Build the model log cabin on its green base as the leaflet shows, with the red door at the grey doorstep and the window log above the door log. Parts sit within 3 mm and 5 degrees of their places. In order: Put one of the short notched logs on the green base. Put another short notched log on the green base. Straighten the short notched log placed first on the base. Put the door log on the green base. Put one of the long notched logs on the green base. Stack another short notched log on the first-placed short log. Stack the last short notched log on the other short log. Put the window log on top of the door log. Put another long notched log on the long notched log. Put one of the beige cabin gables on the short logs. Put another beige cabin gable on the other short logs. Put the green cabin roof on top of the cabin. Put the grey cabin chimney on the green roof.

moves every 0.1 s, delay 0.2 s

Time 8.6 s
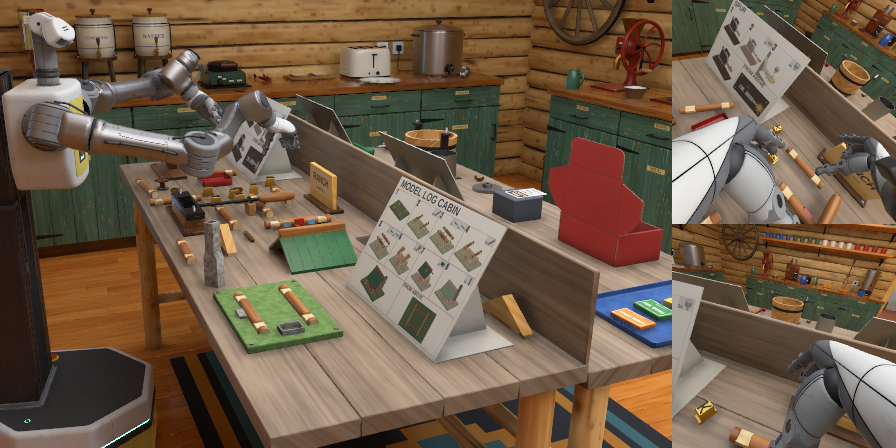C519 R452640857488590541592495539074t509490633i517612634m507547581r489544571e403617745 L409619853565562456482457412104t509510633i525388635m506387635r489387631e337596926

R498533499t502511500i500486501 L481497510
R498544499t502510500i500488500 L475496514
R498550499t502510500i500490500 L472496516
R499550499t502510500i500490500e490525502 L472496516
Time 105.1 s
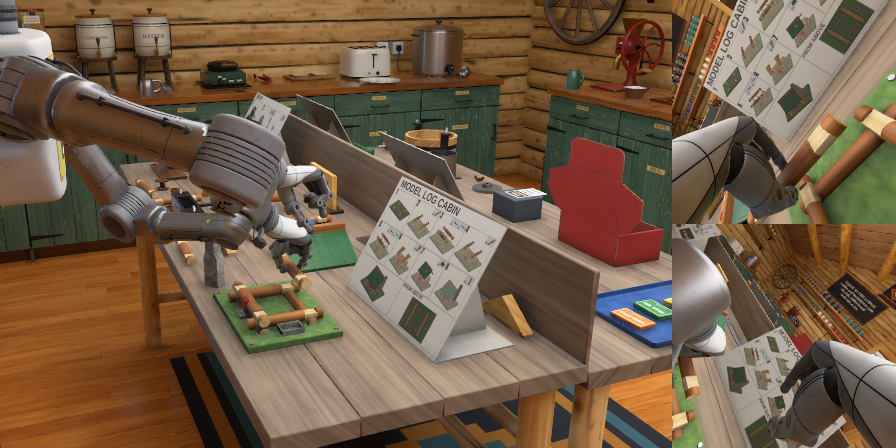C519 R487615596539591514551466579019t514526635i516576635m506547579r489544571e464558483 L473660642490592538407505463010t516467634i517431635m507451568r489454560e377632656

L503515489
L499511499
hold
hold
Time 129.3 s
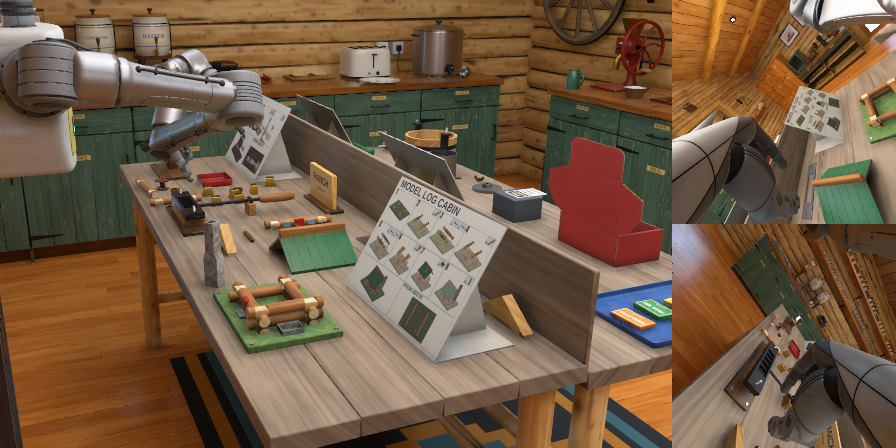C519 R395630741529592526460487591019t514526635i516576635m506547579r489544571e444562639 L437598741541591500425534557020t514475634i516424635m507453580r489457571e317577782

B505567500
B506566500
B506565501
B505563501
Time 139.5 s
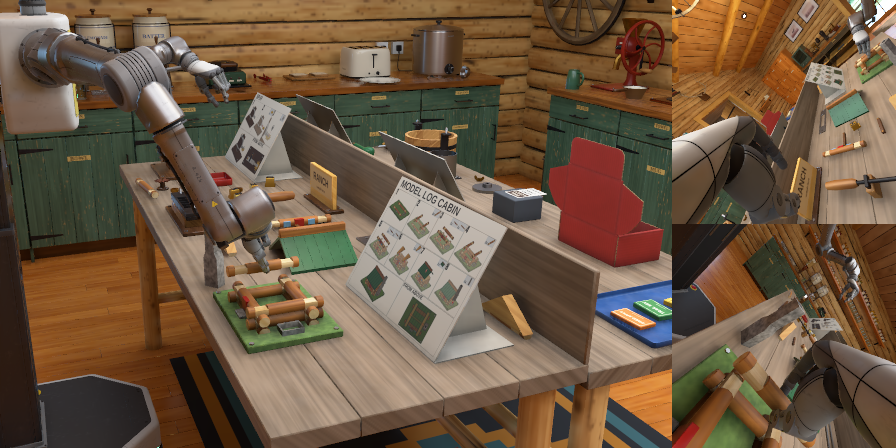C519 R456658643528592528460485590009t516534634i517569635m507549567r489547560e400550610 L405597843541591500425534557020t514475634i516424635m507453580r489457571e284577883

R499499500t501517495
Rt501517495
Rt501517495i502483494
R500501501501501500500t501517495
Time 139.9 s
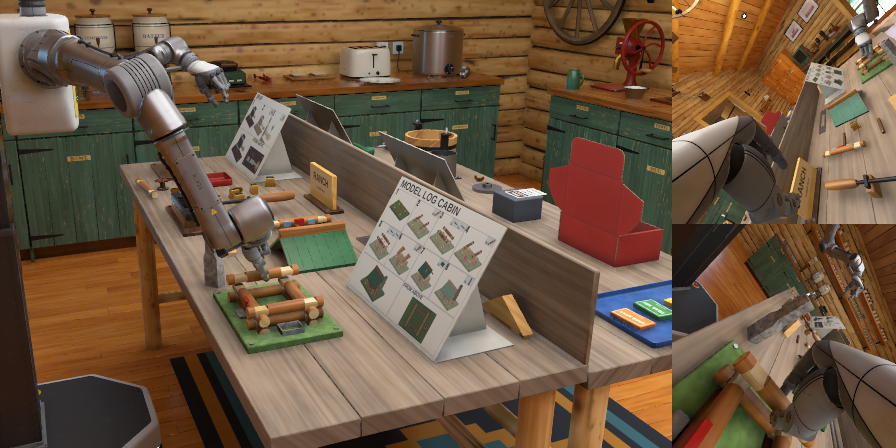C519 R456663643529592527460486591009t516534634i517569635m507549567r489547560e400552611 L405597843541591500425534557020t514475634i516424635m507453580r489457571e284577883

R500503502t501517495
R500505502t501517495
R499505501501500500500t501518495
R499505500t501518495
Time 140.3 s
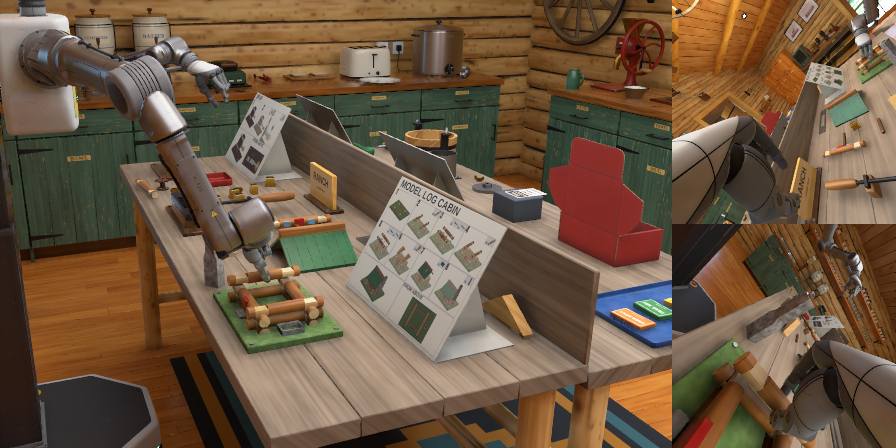C519 R456664644529592527461485591009t516533634i516569635m507549567r489547560e401553611 L405597843541591500425534557020t514475634i516424635m507453580r489457571e284577883

R499505500t501518495
R499504500t501518494
R499504500t501518494
Rt501518495
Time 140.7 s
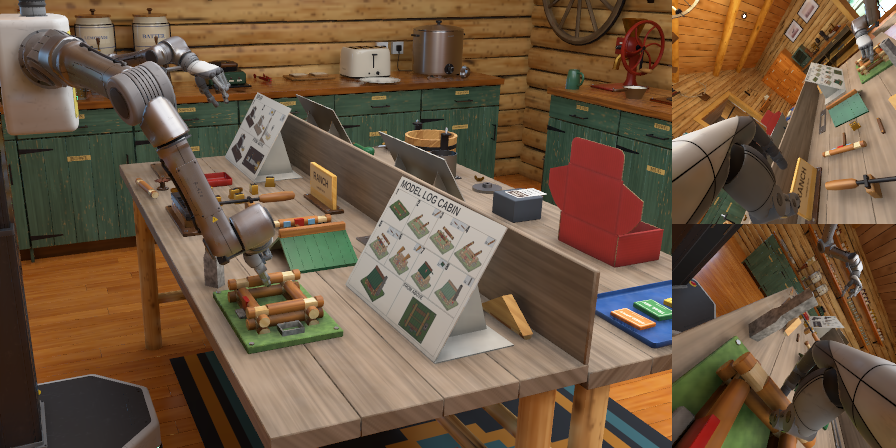C519 R456666644528592528461484591009t516533634i516569635m507549567r489547560e401556612 L405597842541591500425534557020t514475634i516424635m507453580r489457571e284577883

Rt501517495
Rt500517495
Rt500517495
Rt500517495
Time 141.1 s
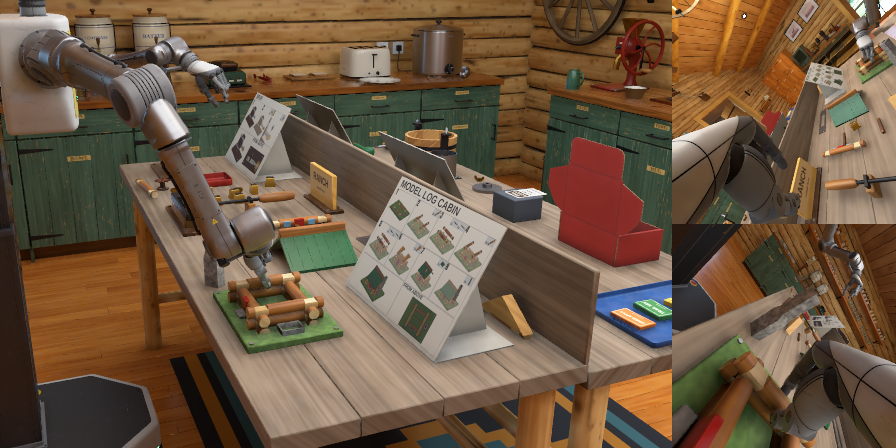C519 R456667644528592528461484591009t516534634i516569635m507549567r489547560e402557613 L405597843541591500425534557020t514475634i516424635m507453580r489457571e284577883

Rt500517495
R498499501t500517495
Rt500517495
R498499501t500517495
Rt500517495
Rt500517495
Rt500517495
Rt500509498i501491498
Rt500501500i500499500
R499497500t500499500i500501500
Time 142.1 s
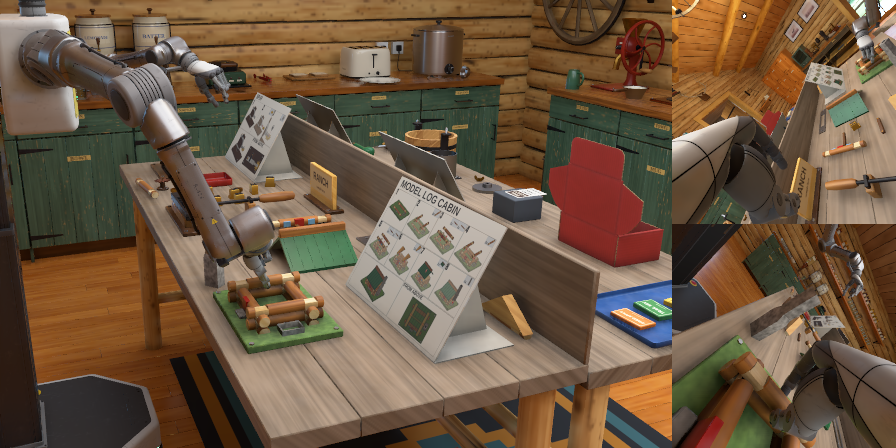C519 R456667644529592528461484591009t516533634i516569635m507549567r489547560e401557612 L405597843541591500425534557020t514475634i516424635m507453580r489457571e284577883

R499496500
R499492500t500499500i500501500
R499486501
R499477506t500497500i500503500m500500501
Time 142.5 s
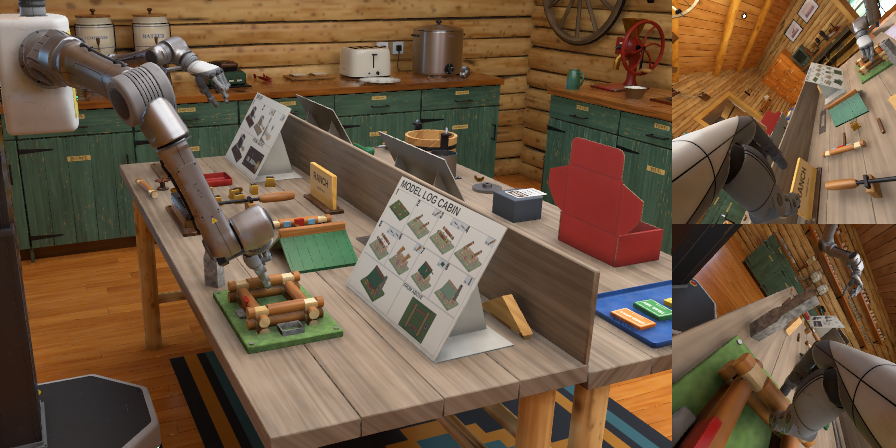C519 R456667644528592528461484591012t515532635i516571635m507549567r489547560e401556612 L405597843541591500425534557020t514475634i516424635m507453580r489457571e284577883

R500469515t499493500i500506500m500500502r500498505
R502470530500500499500i500505500m500498508
R504480545t499496499i500502500m500500506r500499506
R505490555499500499500m500500507r500499506e511492510
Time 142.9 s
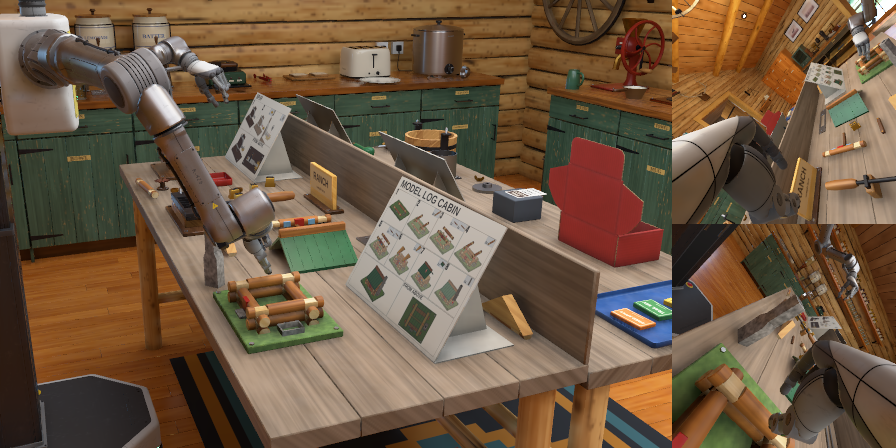C519 R456657648529592528461485591018t515527635i516575635m507549569r489546563e400549610 L405597842541591500425534557020t514475634i516424635m507453580r489457571e284577883

R505494557499501499500m500500506r500499505e513496512
R504494558m500498504r500498504e515498514
R504494556500501499500m500499503r500499502
R504493557m500500502
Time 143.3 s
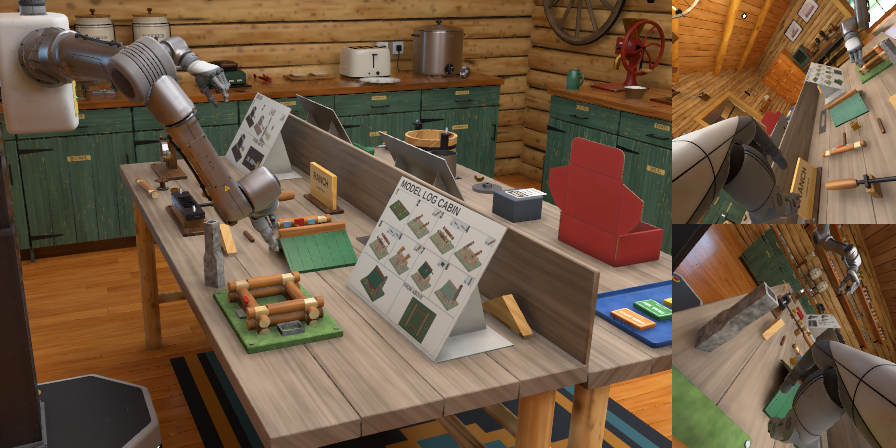C519 R459653670530592526462487591021t514525634i516576635m507547578r489544570e403545613 L405598843541591500425534557020t514475634i516424635m507453580r489457571e284577883

R504495557499500498500
R505494557499500498500
R505494557
R504494557500501499500
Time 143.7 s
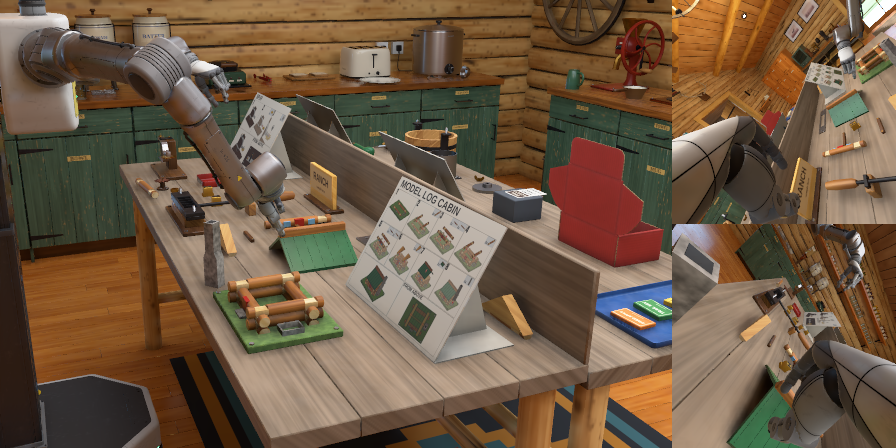C519 R461652690532592525462488592020t514525634i516576635m507547580r489543571e409546619 L405597843541591500425534557020t514475634i516424635m507453580r489457571e284577883

R504494556499501498500
R504494556
R505494556
R505495557500501498500
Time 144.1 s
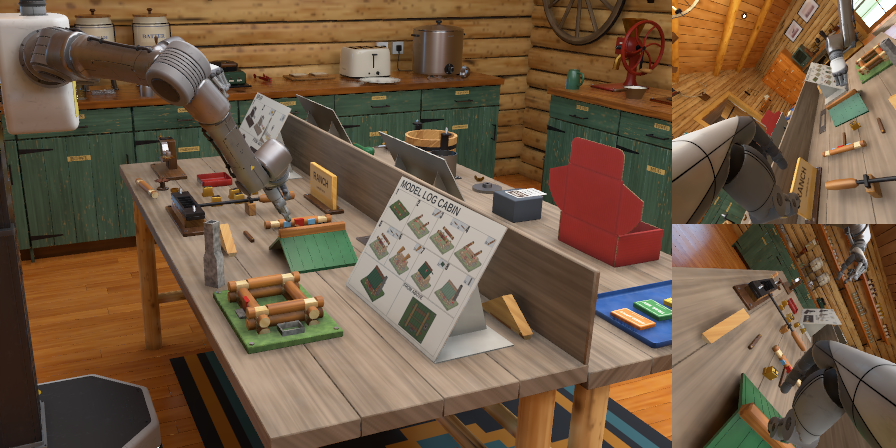C519 R464649716534591523463490592020t514525634i516576635m507547580r489543571e417548629 L405597843541591500425534557020t514475634i516424635m507453580r489457571e284577883

R505494557499501498500
R504494556
R504494556
R504495556500501498500
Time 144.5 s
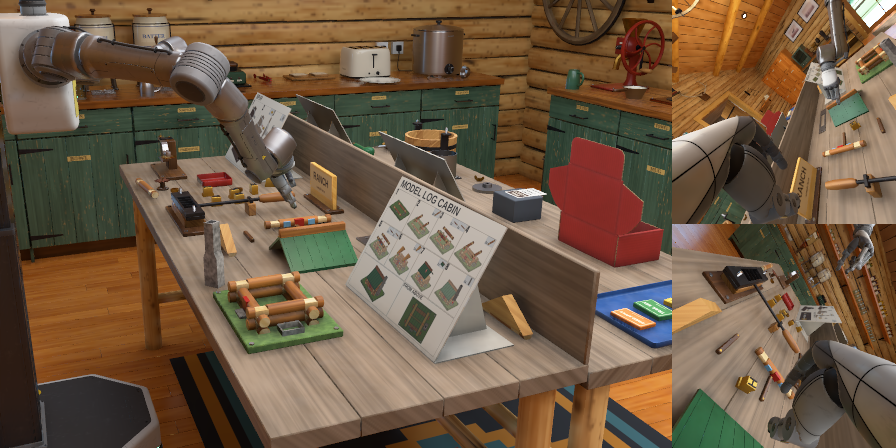C519 R466648740535591522463492593020t514525634i516576635m507547580r489543571e425550644 L405597843541591500425534557020t514475634i516424635m507453580r489457571e284577883

R505495556
R505498556499501498500
R505504555
R503516550
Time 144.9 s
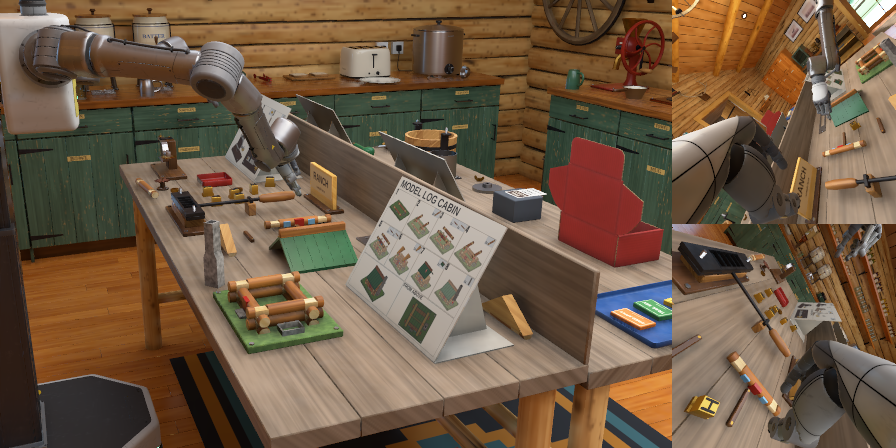C519 R469646763536591521464493593020t514525634i516576635m507547580r489543571e431552662 L405597843541591500425534557020t514475634i516424635m507453580r489457571e284577883

R503530543500500498500
R502540531
R501545519
R500541508500501499500
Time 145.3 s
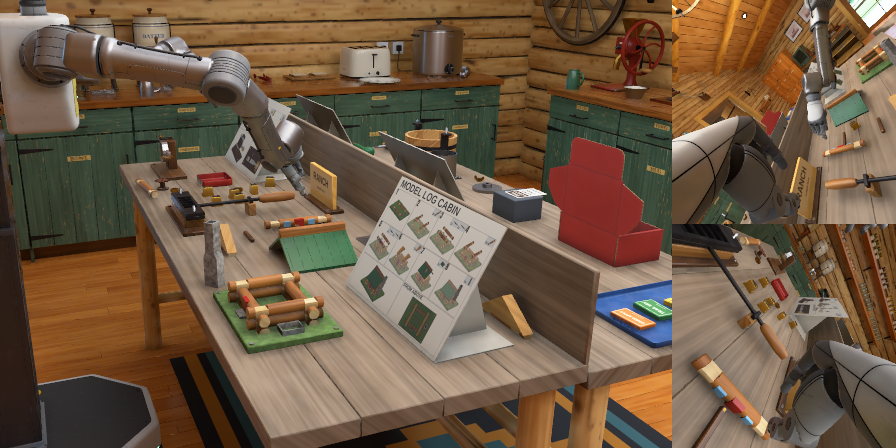C519 R471655784538591519464495593020t514525634i516576635m507547580r489543571e433558683 L405598843541591500425534557020t514475634i516424635m507453580r489457571e284577883

R499531501
R499518497
R499508497
hold
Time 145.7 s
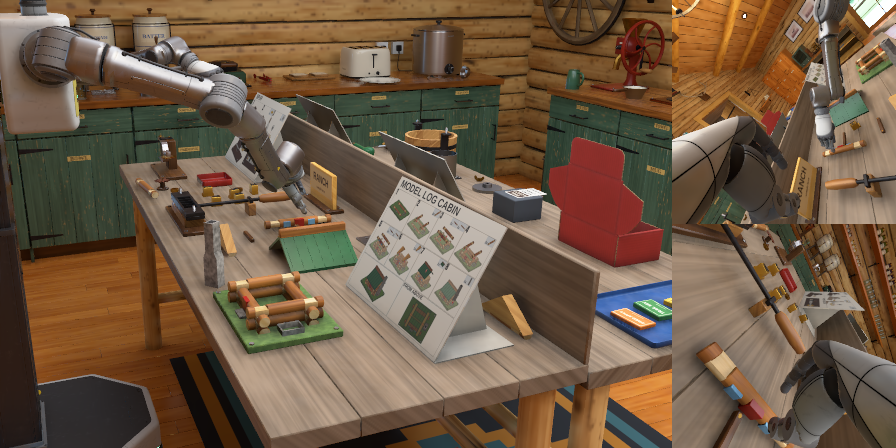C519 R471670788538590519465495593020t514525634i516576635m507547580r489543571e429573693 L405597843541591500425534557020t514475634i516424635m507453580r489457571e284577883

hold
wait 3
R500499497
hold
hold
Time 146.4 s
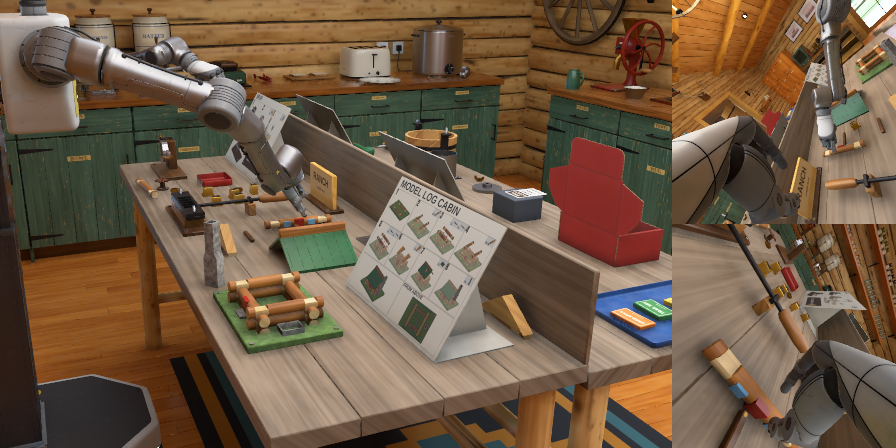C519 R471671787539590519465495594020t514525634i516576635m507547580r489543571e428575693 L405598843541591500425534557020t514475634i516424635m507453580r489457571e284577883

hold
R499502499
R499507499
R498512498
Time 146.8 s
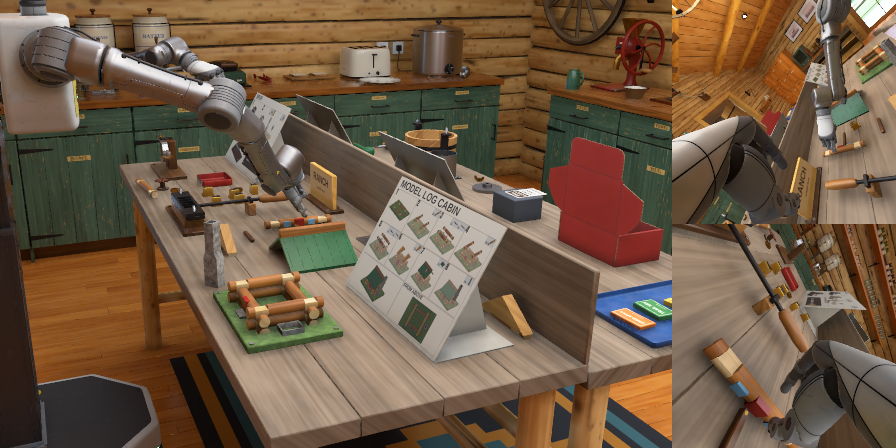C519 R471671787539590519465495594020t514525634i516576635m507547580r489543571e428575692 L405597843541591500425534557020t514475634i516424635m507453580r489457571e284577883

R498514498t500501500i500498500
R498513499501500500500t501504500i500495500
R499509499
R499505498i500495500
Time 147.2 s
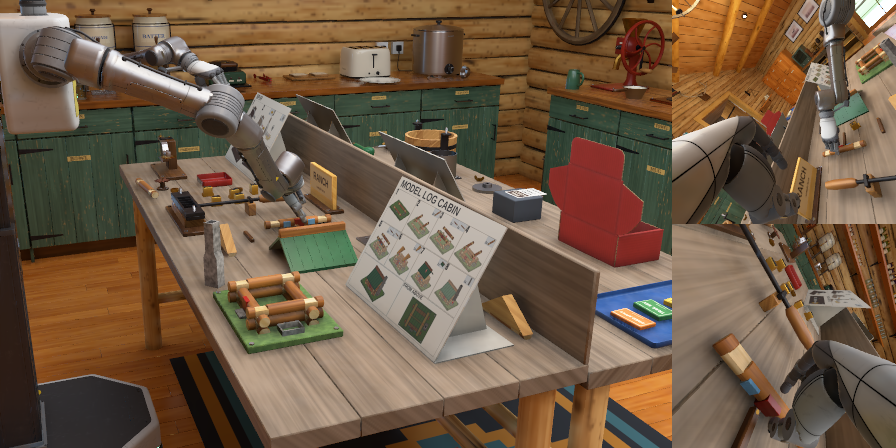C519 R471676787538590519465495593020t514525634i516576635m507547580r489543571e427579694 L405598843541591500425534557020t514475634i516424635m507453580r489457571e284577883

Rt500503501i500495500
Ri500495500
Rt501503501i500499500
Rt500504499i500495499
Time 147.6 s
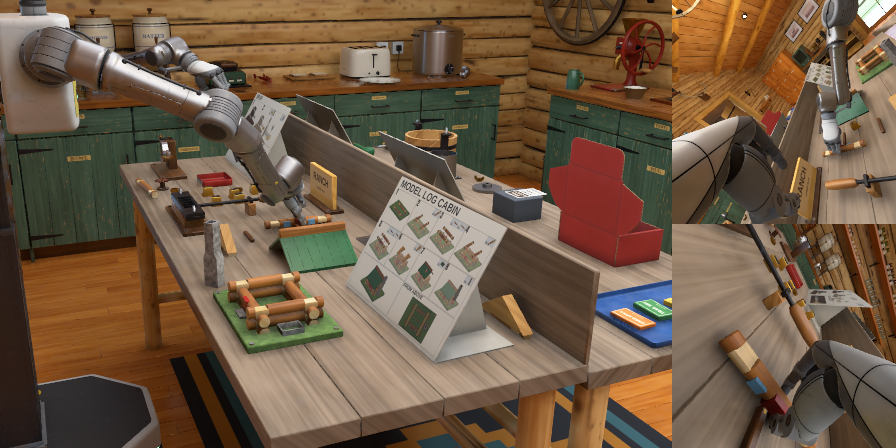C519 R471678787538590520465495593014t515529634i516571636m507547580r489543571e426582694 L405597843541591500425534557020t514475634i516424635m507453580r489457571e284577883

Rt501510497i502489497m500500497r500500498
R499498499t502516495i503482494r500500497
R499491499t501517495m500500496r500500497
R499481498t501518495i502482494m500500497r500500497
R499467496t501518495m500500497r500500497
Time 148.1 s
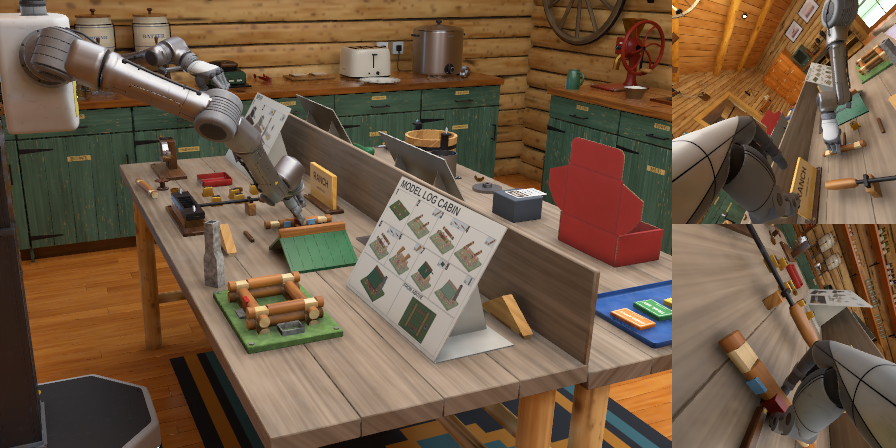C519 R471678787538590520465495593011t515530634i517569636m507547578r489543569e426582694 L405598843541591500425534557020t514475634i516424635m507453580r489457571e284577883

R498457492500501500500t501518495m500500497r500500497
R497451483500504500500t502518495m500500497r500500497
R496452473500507500500t502518495m500500497r500501497
R494460461500510501500t502518495m500500497r500501497
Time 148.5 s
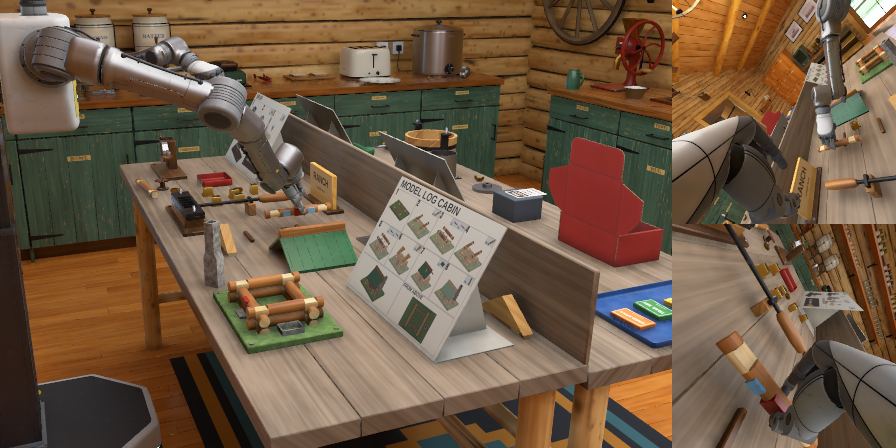C519 R471667786539590519465495594011t515530634i516568635m507547575r489543566e430572689 L405598843541591500425534557020t514475634i516424635m507453580r489457571e284577883

R493471452500512501500t502518495m500500497
R493484446500514501500t502518495m500500497r500501498
R493493443500515500500t502518495m500501497
R492498442500515500500t502518495r500501499
